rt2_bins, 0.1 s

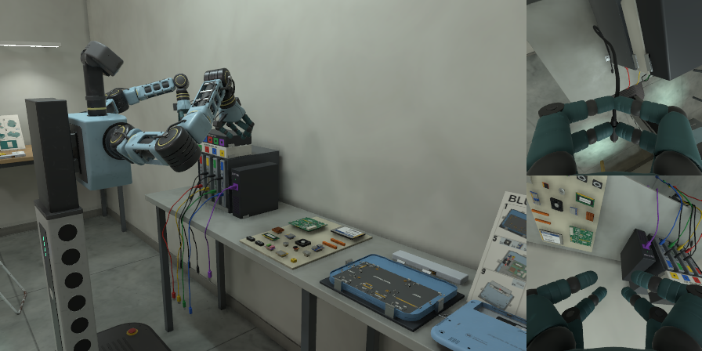R 418 -332 1122, 50 18 -85, -34 94 1, 36, tips 19 -26 111, 19 26 111, -19 18 131, -19 -19 131. L 511 235 1082, -7 -25 -97, -35 -90 26, 0, tips 19 5 108, 19 -6 108, -19 -9 107, -19 9 107. Base. Camera -377 -1464 1324, 60 76 -24, 78 -62 -1

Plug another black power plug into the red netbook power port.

0 128 128 128 128 128 128 172 128 128 128 128 128 128 128 128 128 128 128 128 125 125 143 136 125 106 255 128 128 128 128 128 128 128 128 128 128 128 128 128 128 128
